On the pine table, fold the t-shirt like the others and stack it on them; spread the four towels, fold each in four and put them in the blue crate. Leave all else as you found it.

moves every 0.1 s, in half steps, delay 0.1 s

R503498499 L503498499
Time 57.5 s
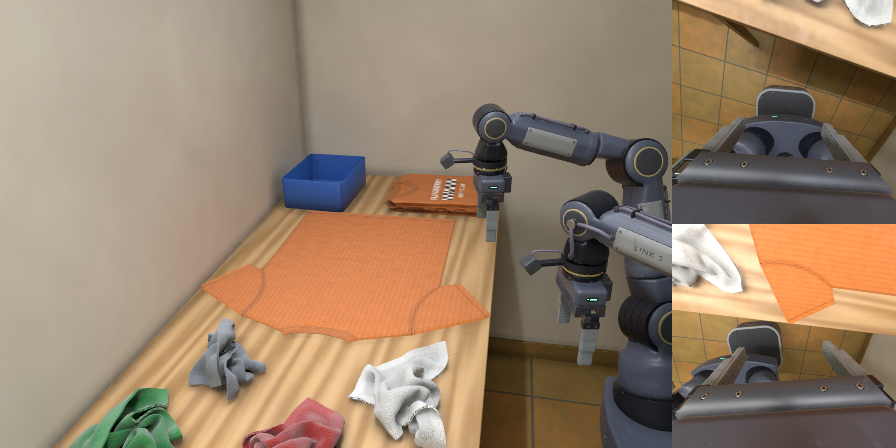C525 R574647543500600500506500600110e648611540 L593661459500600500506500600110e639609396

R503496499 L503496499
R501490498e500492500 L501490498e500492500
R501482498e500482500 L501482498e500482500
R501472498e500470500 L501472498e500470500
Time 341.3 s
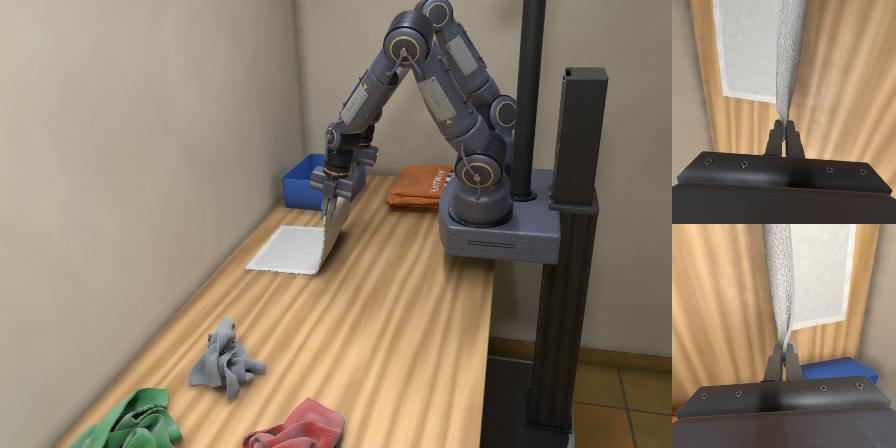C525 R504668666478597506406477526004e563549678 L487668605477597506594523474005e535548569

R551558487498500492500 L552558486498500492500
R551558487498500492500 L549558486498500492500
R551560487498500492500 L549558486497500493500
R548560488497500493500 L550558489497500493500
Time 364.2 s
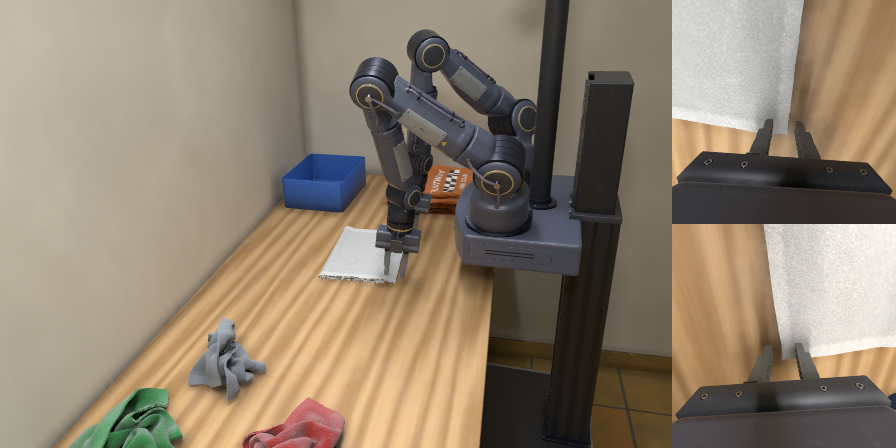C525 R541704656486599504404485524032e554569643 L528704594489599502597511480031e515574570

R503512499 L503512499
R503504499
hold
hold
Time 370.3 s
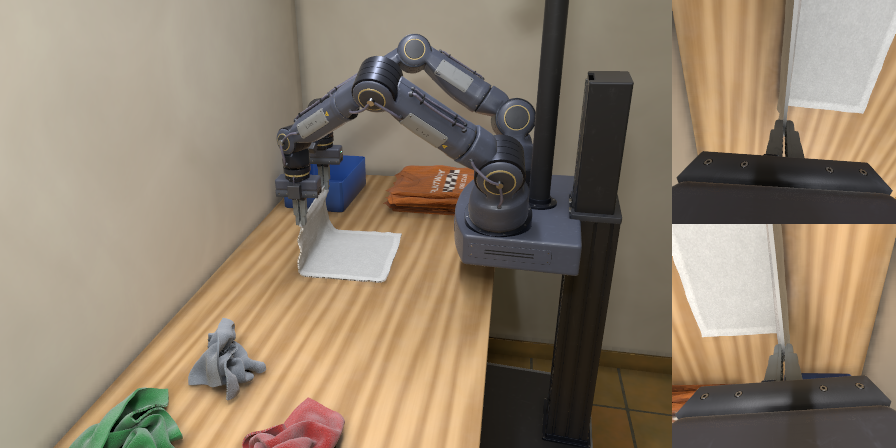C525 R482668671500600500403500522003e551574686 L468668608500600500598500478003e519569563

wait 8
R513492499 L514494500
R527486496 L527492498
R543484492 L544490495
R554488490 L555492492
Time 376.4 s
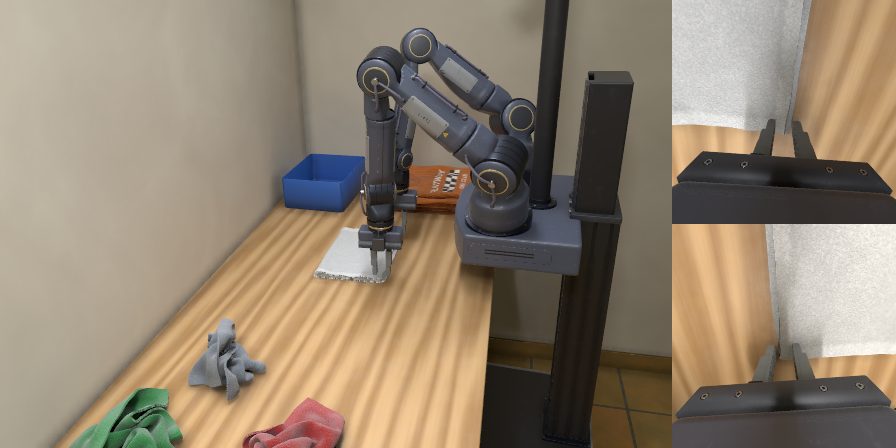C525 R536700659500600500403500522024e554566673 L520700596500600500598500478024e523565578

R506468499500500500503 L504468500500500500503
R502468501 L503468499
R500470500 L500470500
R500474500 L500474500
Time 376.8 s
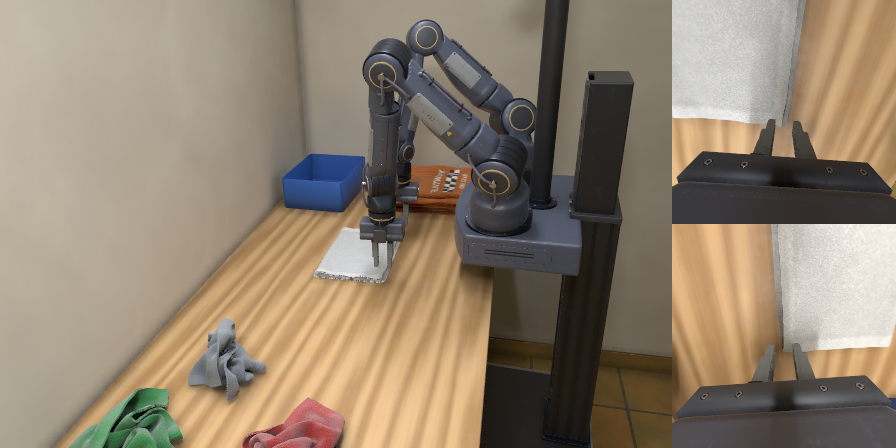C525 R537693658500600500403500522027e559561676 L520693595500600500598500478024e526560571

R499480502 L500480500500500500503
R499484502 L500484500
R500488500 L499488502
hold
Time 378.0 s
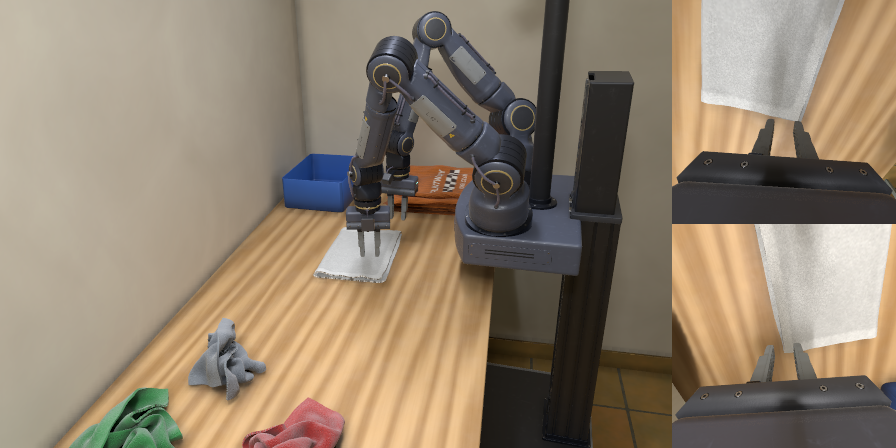C525 R535688651497600500410497544033e562557670 L507688599502600499600498500033e526561565

R492490457500536504500 L438490515498464499500
R490492456500536504500 L441492514498464499500
R490494453500536504500 L446494513498464499500
R490496453500536504504 L452494512498464499504
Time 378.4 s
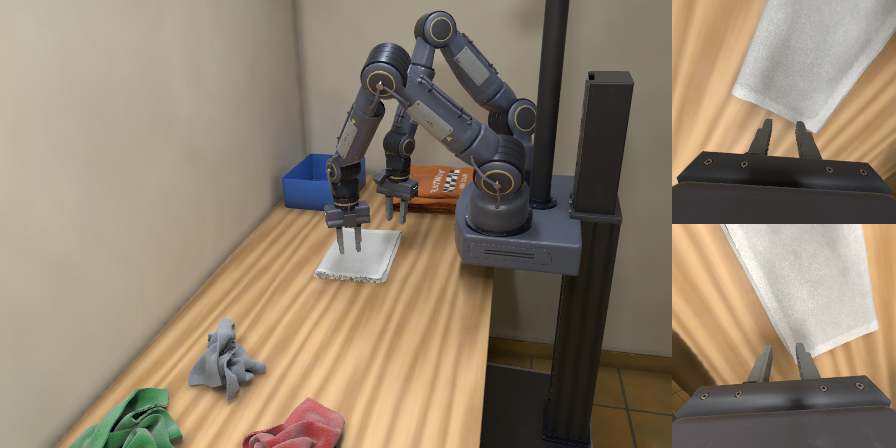C525 R532686643495600501422495563033e563556660 L496686601503600498597497523033e523564566

R488496452500536504500 L459496509498464499500
R487496454500536504500 L464496508500466500500
R488498452498536506500 L470498507501466498500
R488498452500536507500 L473498504500466496500
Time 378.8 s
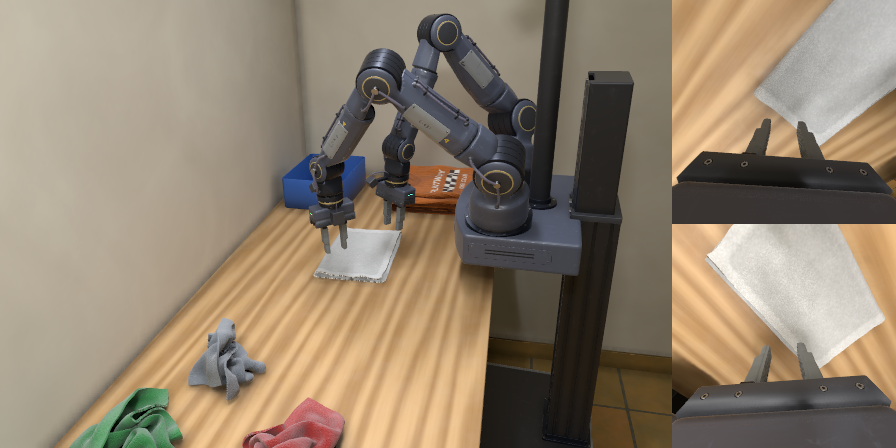C525 R529686631491600503444493583037e564557648 L487686603505600499587496549037e520567568

R486500451500536507500 L478502505500466496500
R485502450503536507500 L480504506500466496500
R485506450503536507500 L481504504502468497500
R484508447502536508500 L481506504503468495500
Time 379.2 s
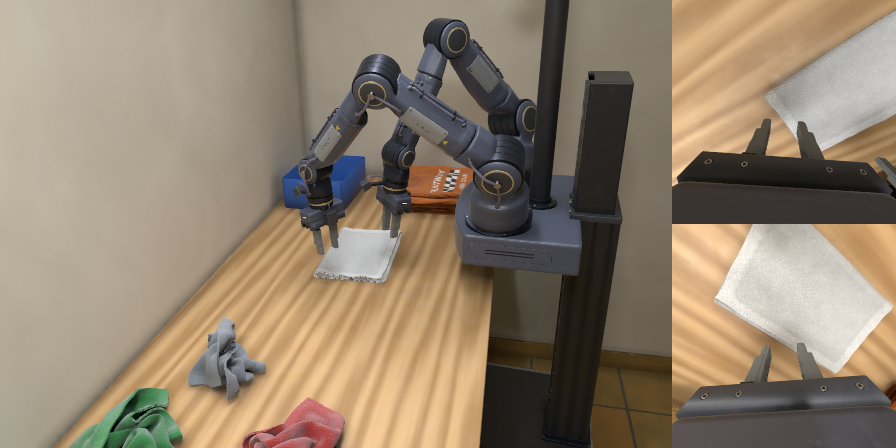C525 R526687622488599507465490593037e567559634 L483687604509600501575493566037e518570569

R483510449502536508500 L483510504503466495500
R481512448503536507500 L483512504502466494500
R482514446503534507500 L486514503500468496500
R481516445502534508500 L487516501502468497500
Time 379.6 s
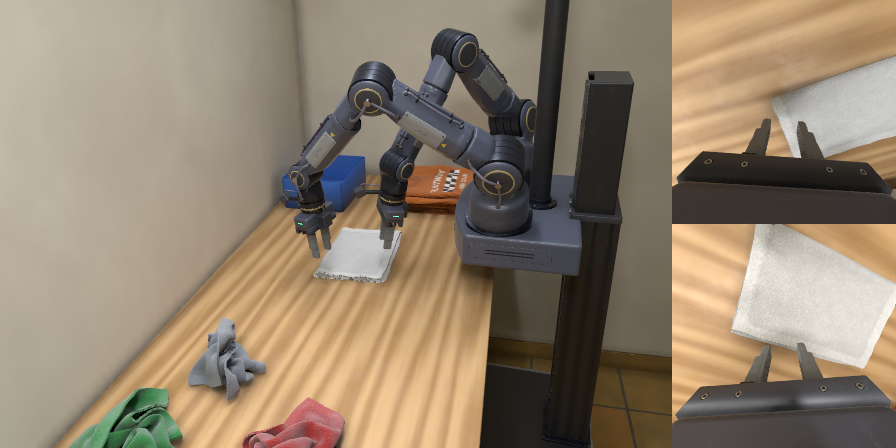C525 R521690610485598513494486599037e570566620 L479690604512599506554489583037e515574569

R482518446502536508500 L492518502503468495500
R481518448502536508500 L493518500503468495500
R482518450503530507500 L494518501500472496500
R485516457501526506500 L497516501500476496500
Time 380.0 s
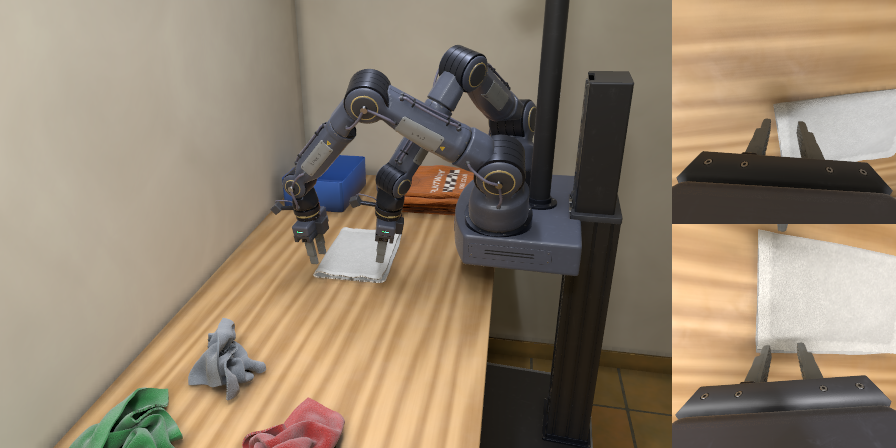C525 R518693600484597518515485598037e573575608 L477694604514599510537486592037e513577569

R487512468500520504500 L499512502501482498500
R492508478500514504500 L501508498501486498500
R498504489501508503500
hold
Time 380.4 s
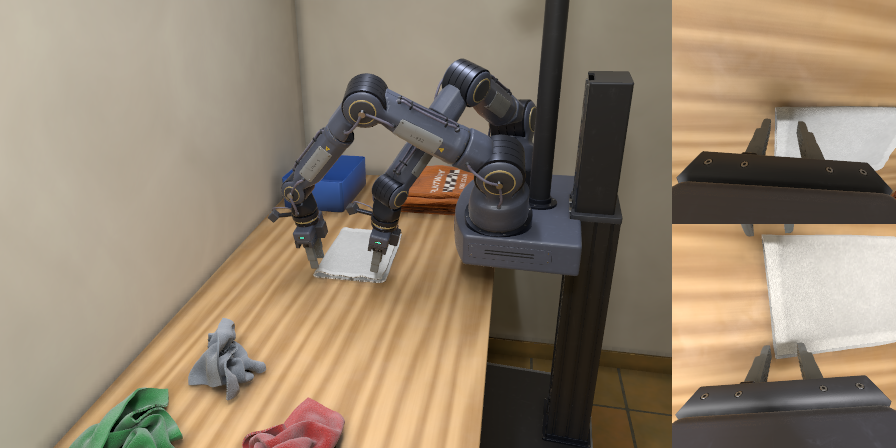C525 R515695595484597520527485595037e573580604 L477696604515598512527485595037e512579569

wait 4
L503498502
hold
hold
hold
R501504503 L504504500
R499512502 L506510502
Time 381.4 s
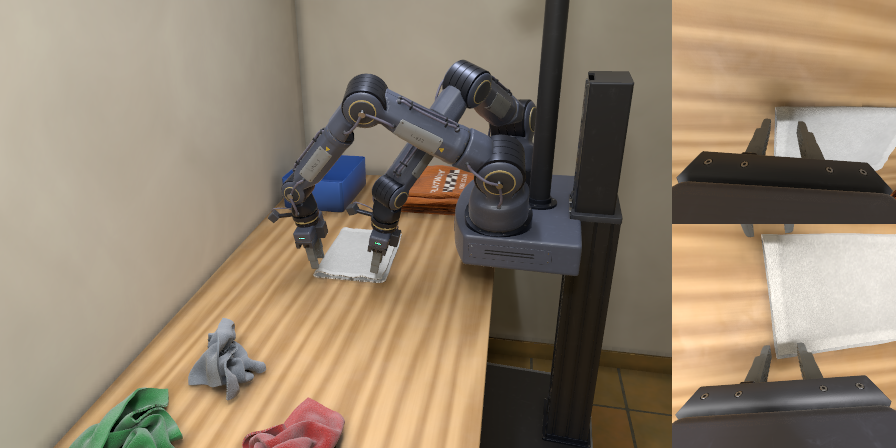C525 R515696595484597520527485595037e573581604 L477696604514598512527485595037e512579569

R499522502 L507522500
R501530503 L507528500
R502532504 L504532500
R502532504 L503532502
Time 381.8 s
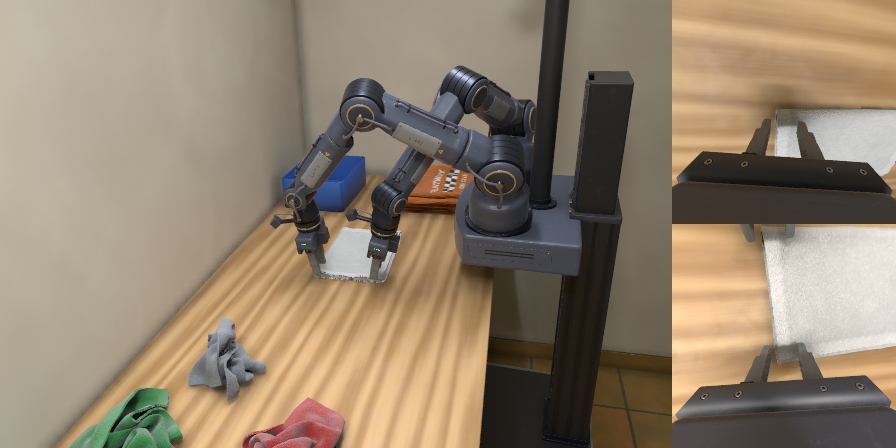C525 R515702595484597520527485595037e571585603 L478702604515598512527485595037e510583570

R502524501 L502524501
R502516501 L502514501
hold
L502504501
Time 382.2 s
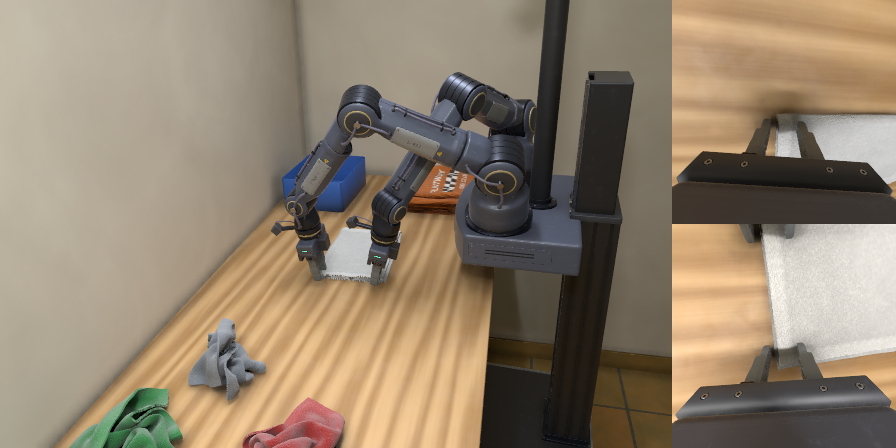C525 R515705595484597520527485595037e570587602 L478705604514598512527485595037e509585571

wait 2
R502504501500500500497 L502504501500500500497
hold
R502504501500500500495 L502504501502500501494
R502504504503500499500 L504502505503500499500
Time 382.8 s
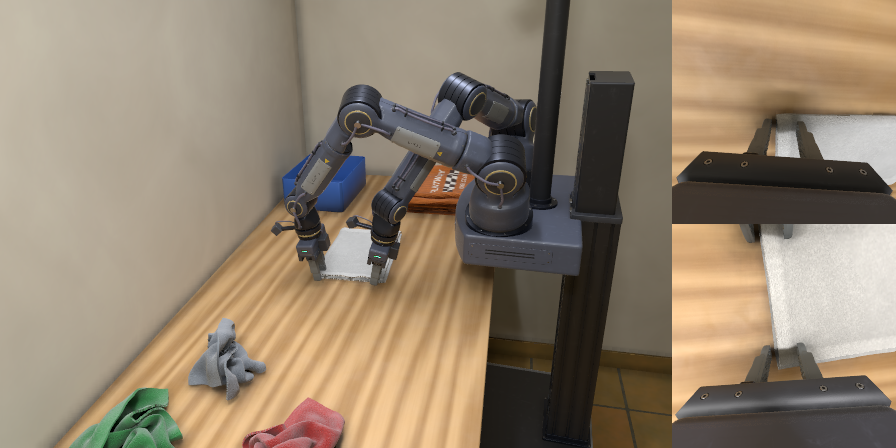C525 R515705595484597520527485595031e570587602 L478705604514598511527485595032e509585571

R503502507503500499496 L505502508506500499496
R503502507506500499500
R503502507506500499497 L506502506506500499497
R503502509506500499500 L505502508
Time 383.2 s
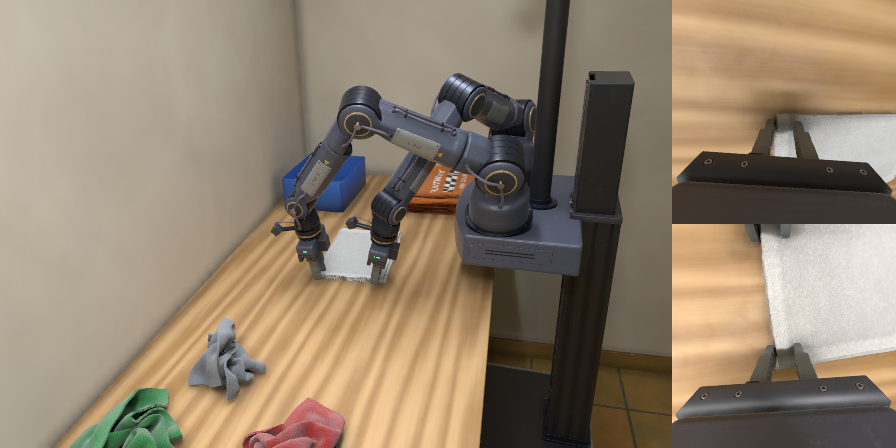C525 R515705595485596522527482595025e571588601 L478705605515598514527482595025e509586569

R503502509506500499496 L506502509506500499496
R505504510506500499500 L505502510506500499500
R505504508506500499496 L506502509507500497496
R505502508506500499500 L505502510507500497500
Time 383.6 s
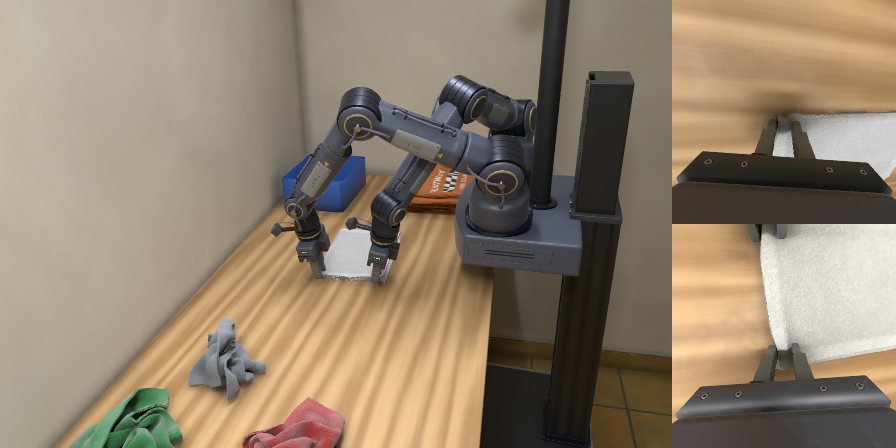C525 R515705596486596525527479594018e571589601 L478705606516597517526479594019e509586567

R503502507506500499496 L505502508507500497496
R503502507508500498500 L506502509508500498500
R504502505506500499496 L506502506507500500497
R503502507 L505502508
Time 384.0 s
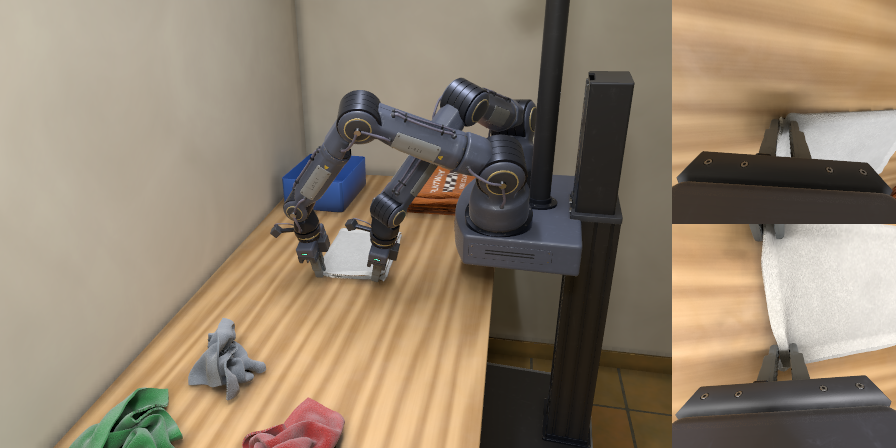C525 R515705597487595530526474593014e572590599 L479705606516596522526475593013e508587565

R505502508500500500493 L505500508501502498494
R505502508500500500493 L505500508501500498494
R503502507500500500495 L504500505500500500500
R504500505500500500495 L504500505
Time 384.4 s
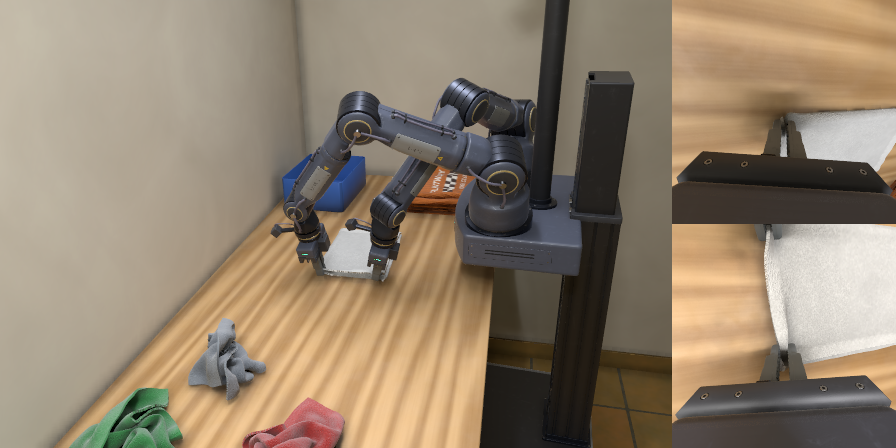C525 R516705598487595530526475593010e572590600 L479705607517596522526474593008e508587565

R505500508500500500495
R504502505
L505500503
hold
hold
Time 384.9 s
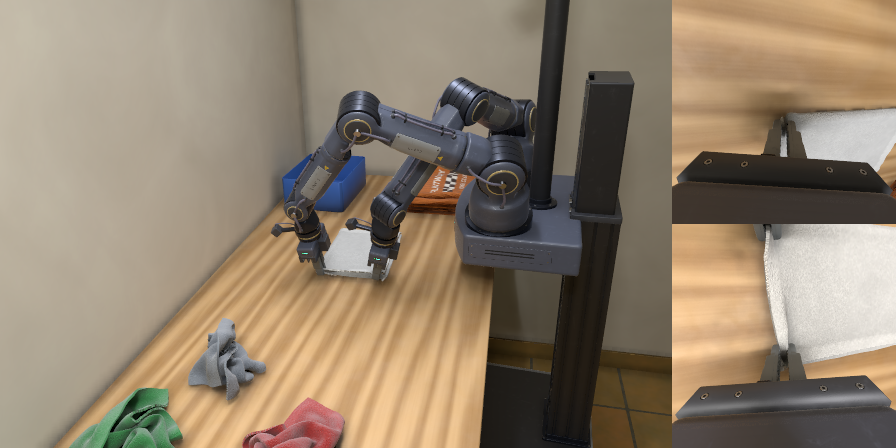C525 R516705598487595530526475593010e572590600 L479705608517596522526474593008e508587565

hold
R504490505 L504490505
R505478510 L505476510497500501500
R506464516497500501500 L507462519
R508454522494500501500 L508452524494500501500
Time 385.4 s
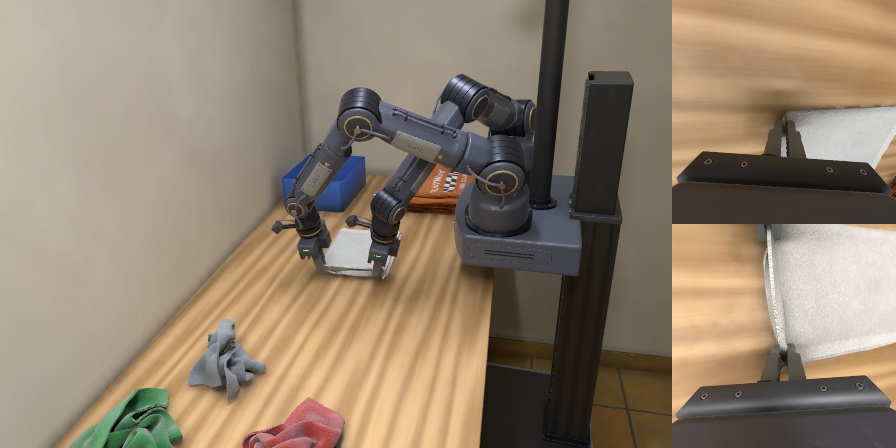C525 R516701600487595529526475593009e572586601 L480701609517596521526475593006e510584567

R510446528492500502500 L509446530492500502500
R512446534491500503500 L511446535489500502500
R513446539488500504500 L512446541488500504500
R512450544486500503500 L512450544486500503500
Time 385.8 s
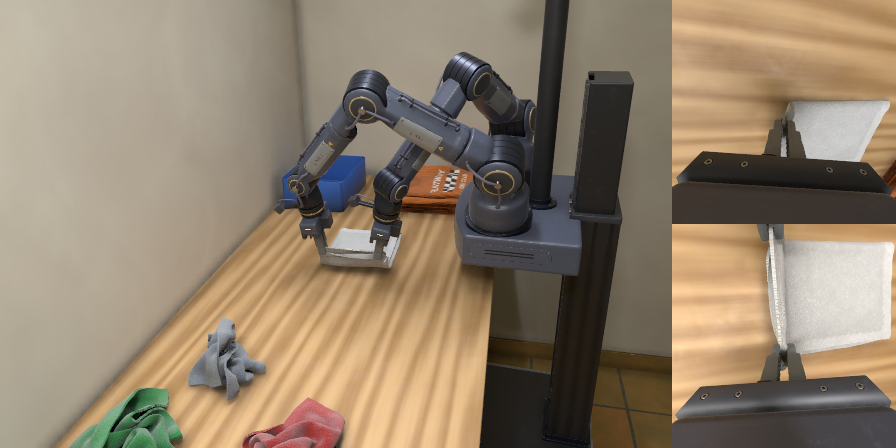C525 R518689607484596521527484595009e575573608 L482689617515598513527483595006e514575574

R514456549486500503500 L514456549485500505500
R516462553485500505500 L514462552482500505500
R516466556482500505500 L516466556482500505500
R517470559482500505500 L516470556482500505500
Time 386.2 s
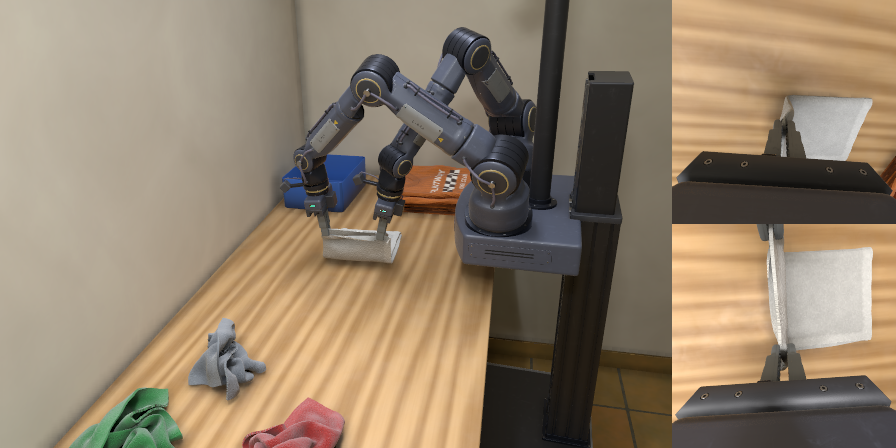C525 R521682617481598511527494596009e575560621 L484682627512599503527494596006e520571586

R517476559482500505500 L517476559482500505500
R519484560481500504500 L518482561480500506500
R518496561481500504500 L518496561480500506500e515522569
R516508560481500504500 L516510560482500505500e513532568
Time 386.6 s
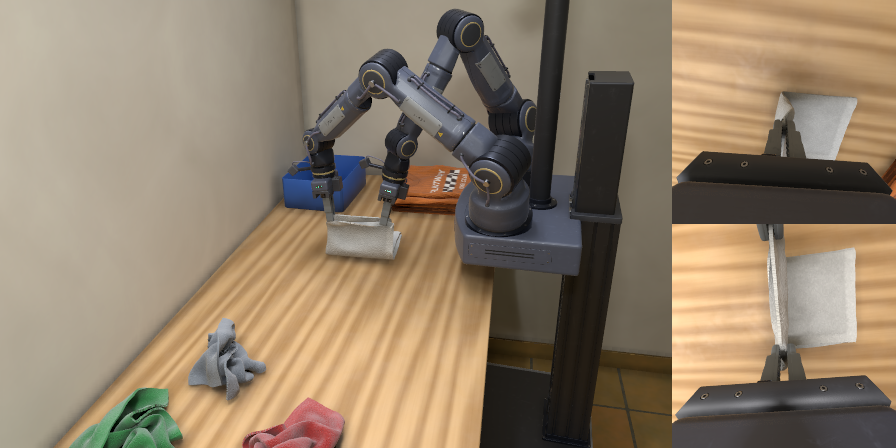C525 R524679629478598498527508596009e573553639 L487679639508599489527508596006e525572600

R517520559482500505500 L515520557482500505500e513542572
R516526556481500507500 L516524556482500505500
R516530553482500505500 L516530553482500505500
R515536550482500505500 L514538552482500505500
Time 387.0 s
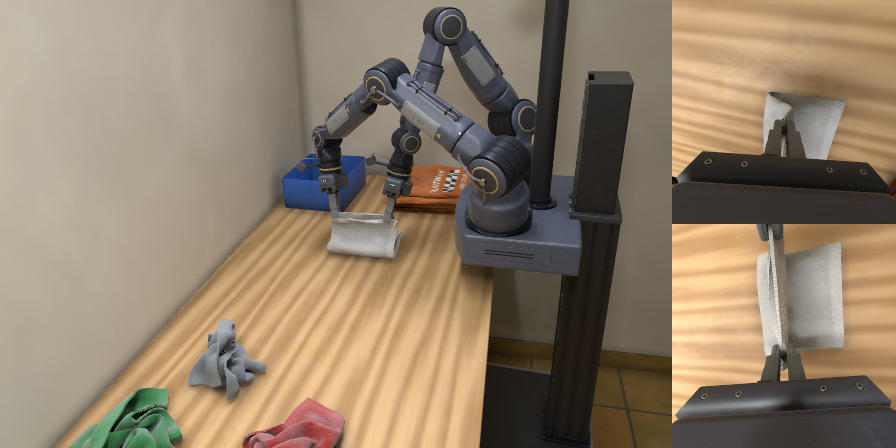C525 R527684641474596486526521594009e566554661 L490684650505597477526521594006e528581615

R515542547483500504500 L515542547484500506500
R512546544485500505500 L513544542487500506500
R512542536488500504500 L512542536488502504500
R510538528491500503500 L508540529491500503500
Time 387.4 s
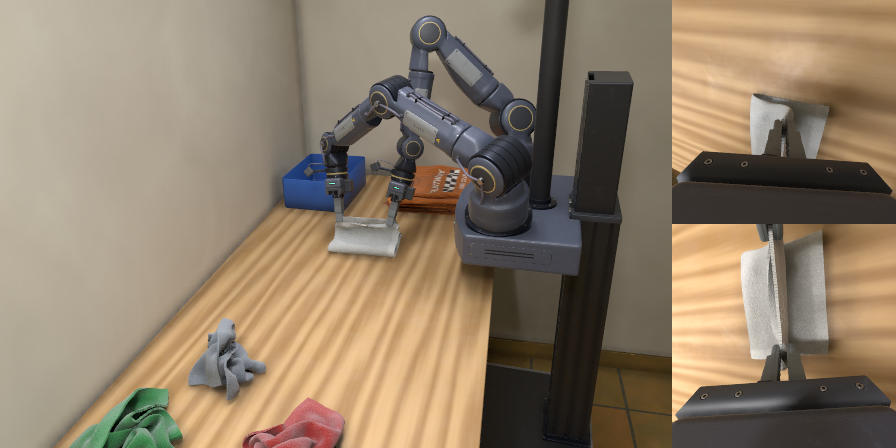C525 R529693650471593476526532591009e559563682 L493693660502594467526532591006e531594626

R509530520493500500500 L506530520493500503500
R504520512496500500500 L504520512
R504510505497500501500 L504510505
R502504501
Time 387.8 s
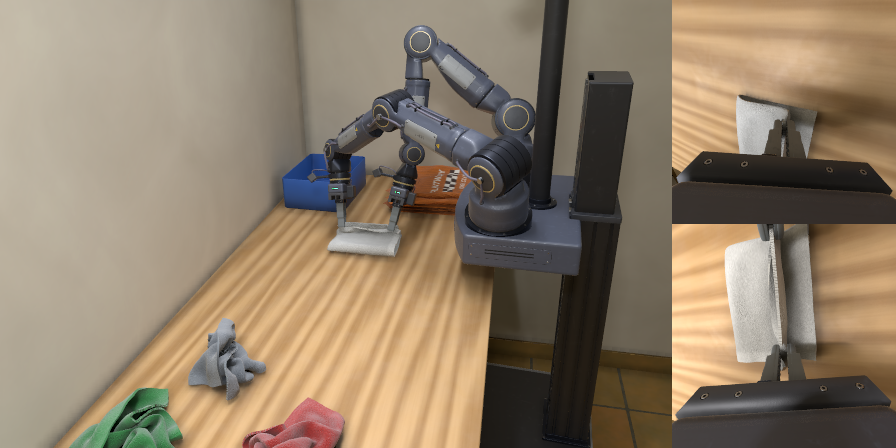C525 R530698653471591472525536590009e557569691 L494698663501593464525535590006e532601630

hold
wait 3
L499500497
L498500496
hold
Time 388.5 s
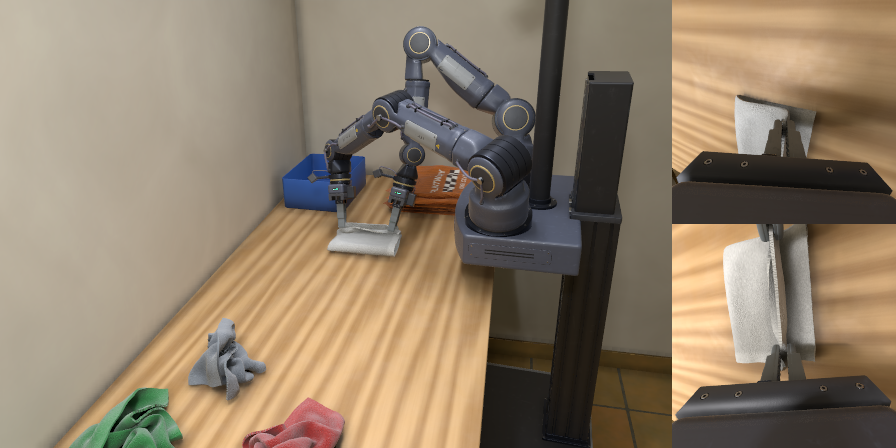C525 R530698653470591472525536590009e557570691 L494698663501593464525535590006e532601630

hold
hold
R503502502 L502502501497500501500
R506504506497500501500 L503506507496500502500
R506510513494500501500 L504510512493500503500
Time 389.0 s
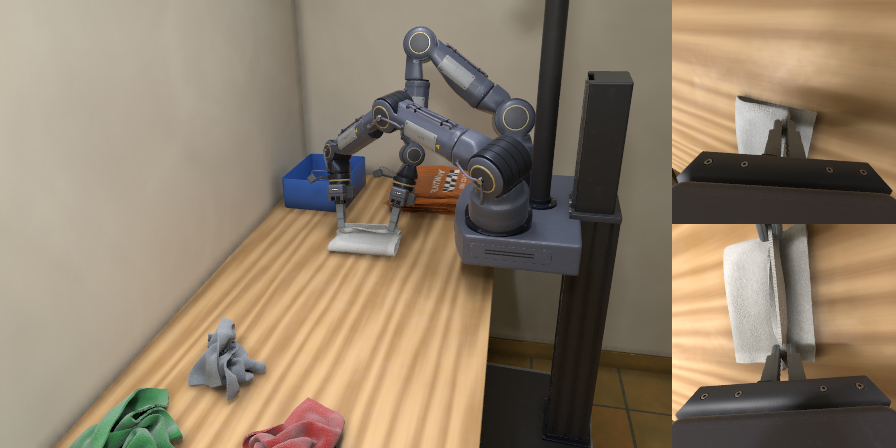C525 R530698654470591472525536590009e557570692 L494698663501593463525536590006e533603631

R507510514492500502500 L505512515493500503500
R506510513493500503500 L504512512494502501500
R505506508496500502500 L503506507496502502500
L502502501
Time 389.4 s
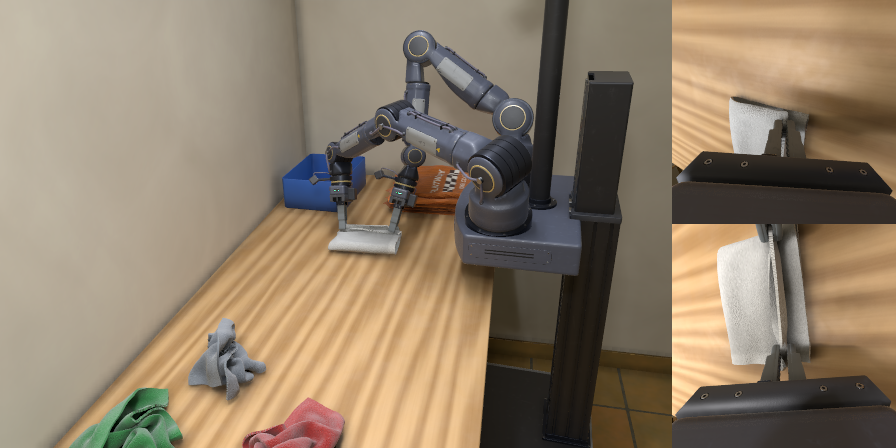C525 R531701657469589468525541588009e558575701 L494701666499591458525541588006e534610634

L502500501500500500500
hold
hold
L501500498500500500497
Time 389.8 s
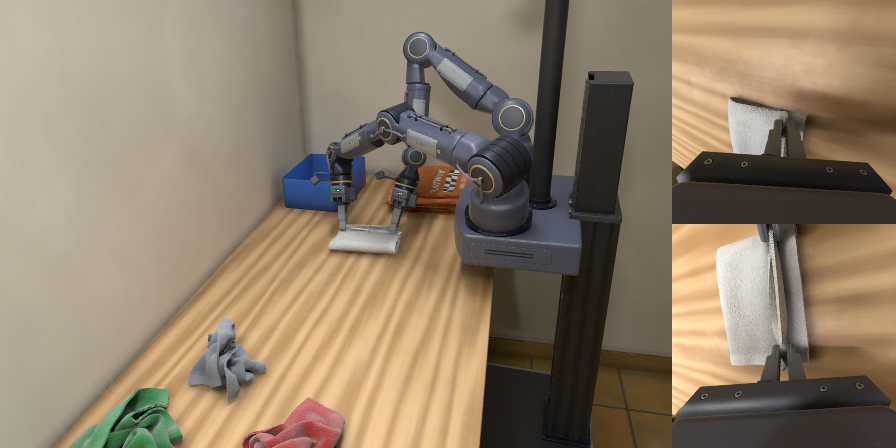C525 R531701657469589467525541588009e558575701 L494701666499591458525541588006e534611634

hold
R503500499500500500509 L501498498500500500503
hold
R502498501500498500510 L502498501502500501510
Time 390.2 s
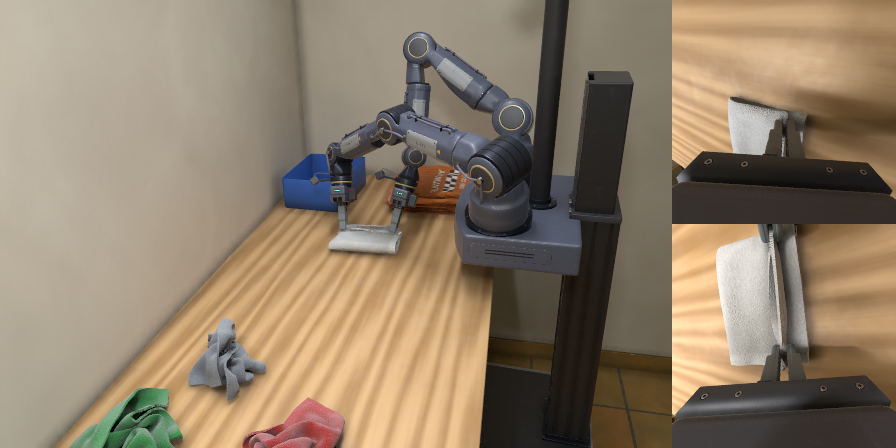C525 R531701657469589467525541588009e559575702 L494701666500591458525541588005e534611634

R503496502500498500506 L501498503
R502496504500500500503 L502496504500500500507
R504496505 L504494505
R503494507500500500512 L506494506500500500506
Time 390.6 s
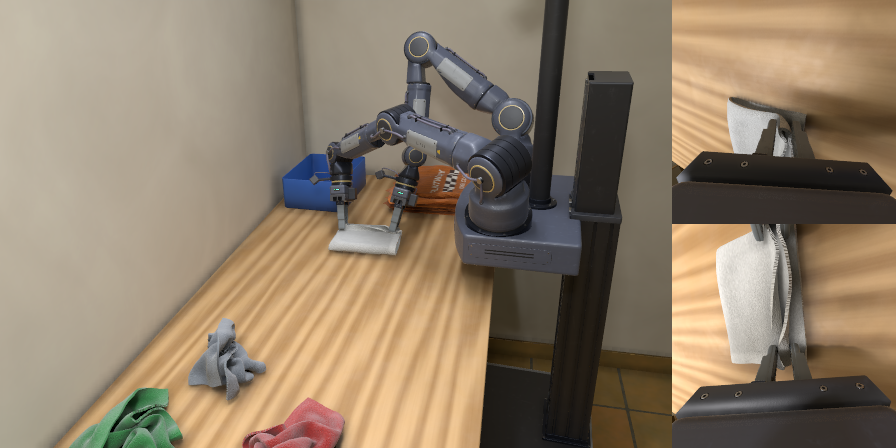C525 R532700658469589467525541588022e560575703 L494701668499591458525541588022e535612635

R503492509 L505492508
R503490509 L505488508
R503482509 L505482508
R503476507 L505474508
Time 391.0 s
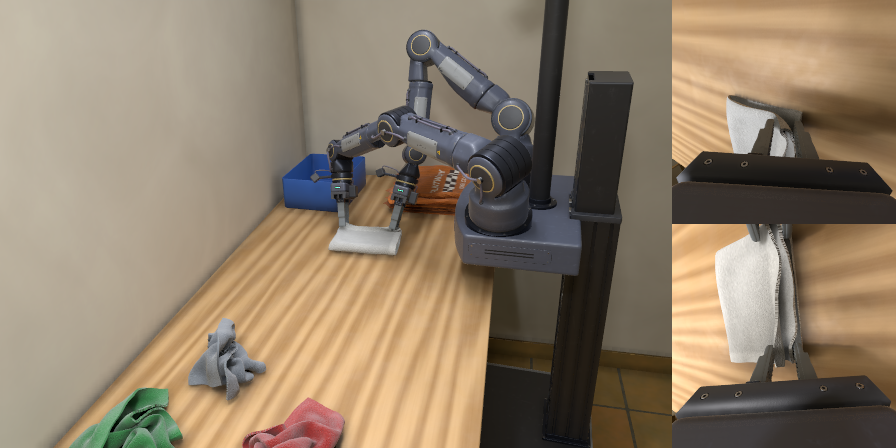C525 R532699660469589467524541588027e563573706 L495699670499591458525541588028e536612635

R503470502 L503470502
R503470499 L501470498
R500470496 L500470496
R500472496 L502470497
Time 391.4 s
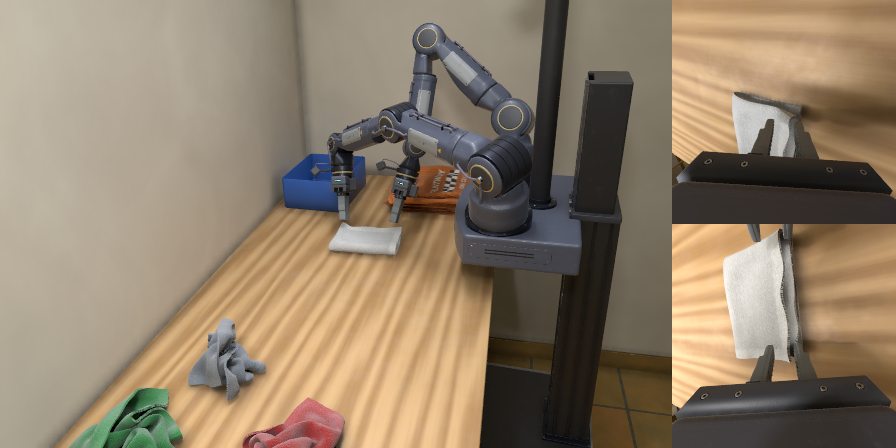C525 R533693661469589467524541588027e568568706 L495693671499591458525541588028e536609635

R500474496 L500472496
R500478496 L502478494
R499482494 L502482494
R500486496 L500486496
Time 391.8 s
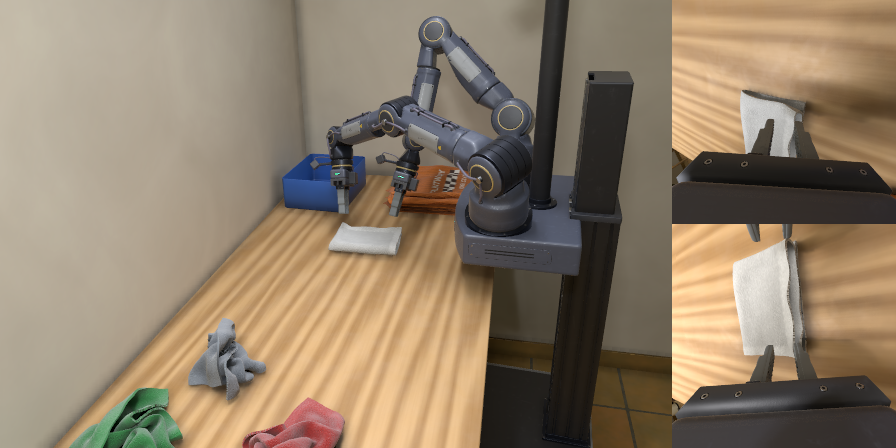C525 R532688661469589467524541588027e571564705 L495688670499591458525541588028e536604634

hold
hold
hold
hold
hold
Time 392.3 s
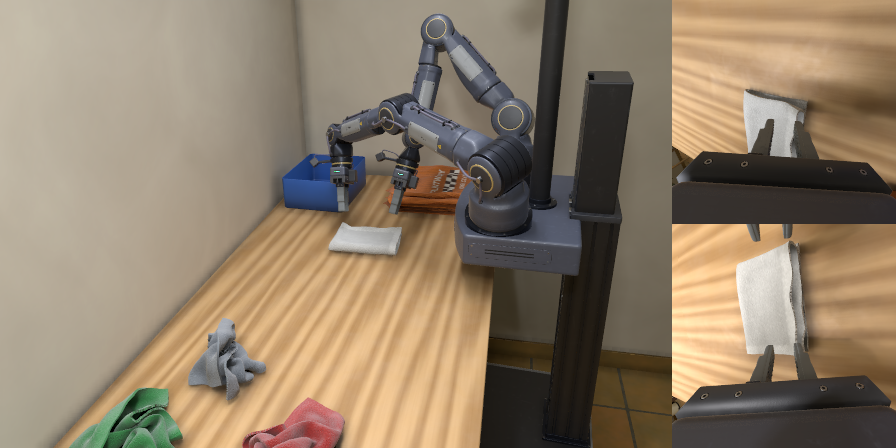C525 R532687660469589467524541588027e572564705 L495687670499591458525541588028e536604634

R500498496 L502498497
hold
L502498497
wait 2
R501494498506496499500 L499492487507500500500
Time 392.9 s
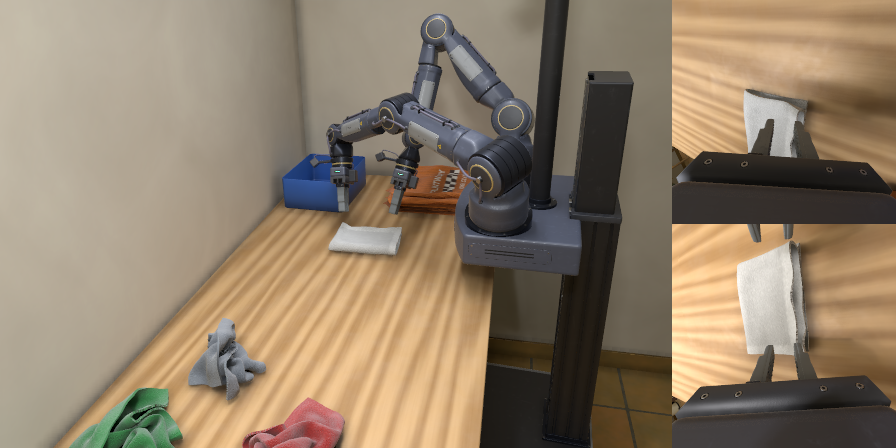C525 R532687660469589467524541588027e572564705 L495687670499591458525541588028e536604634

R503490499508492498503 L495486478514500500503
R503484499514486497500 L490476467523500501500
R503482502517482496505 L490474460529502500504
R503478502519478496500 L486468451536502499500
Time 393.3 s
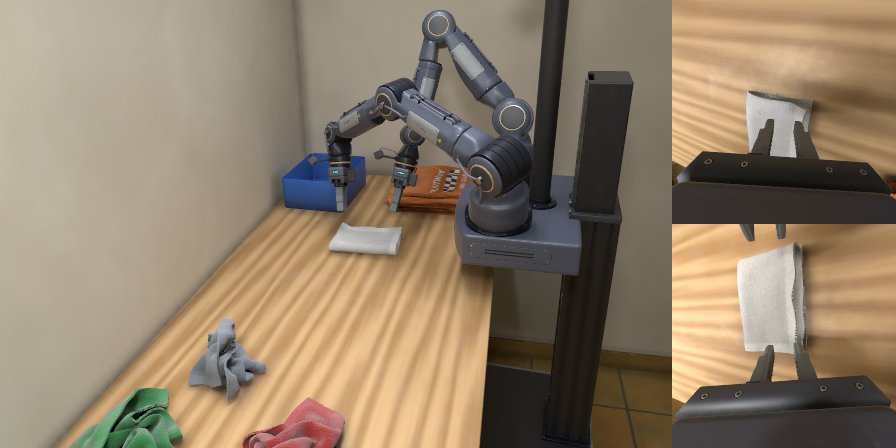C525 R533684661474592472517533593027e572559698 L493684664499596472525528593032e533588625

R502480504522478495507 L485466445537502498500
R501484503522476495500 L485462443536502499500
R499490502522474495500 L486462441532504499503
R497496501518470495500 L486462436520506499500
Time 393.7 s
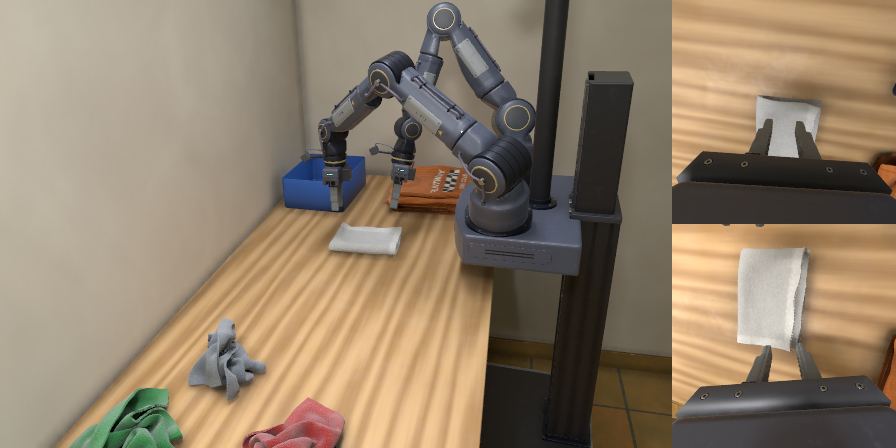C525 R533681662481597482501518598034e573554689 L490677653500600496527504596035e529571606

R492498497515466495503 L484462428508508498500
R486500496512464493500 L486460422502508501500
R480500494512464493500 L488460419500508500500
R474500493512464493500 L489460417498508499500
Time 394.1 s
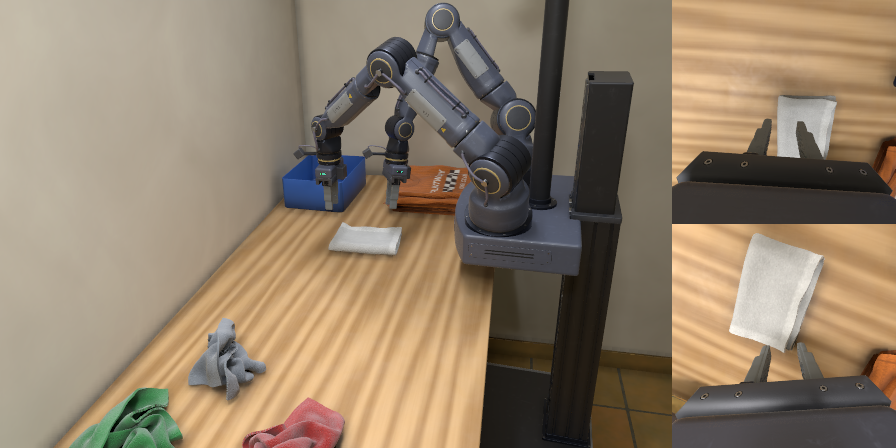C525 R530681661489599488477510597037e570555687 L487669638500600501533499594035e529562591

R469498489513464494504 L492460416498510499503
R466498490512464493500 L495462419498510499500
R463498491510462495500 L497462424500508500500
R464500493510464495500 L499466435500508500500
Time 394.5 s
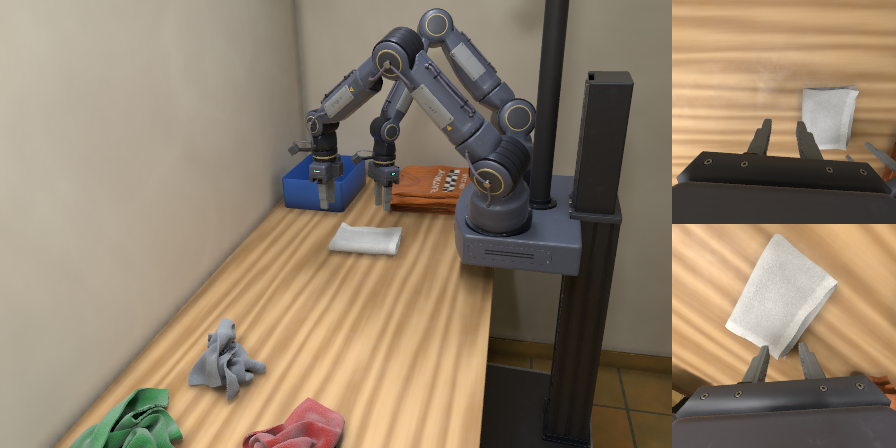C525 R521681659497600495450503586041e565559686 L485660620500600501539499592038e532556579

R462500492510464495500 L501466439500510500500
R462500492507464493500 L506472449498510499500
R461502494499464490503 L508472458497510501500
R458508495493466488500 L514474464499512502500
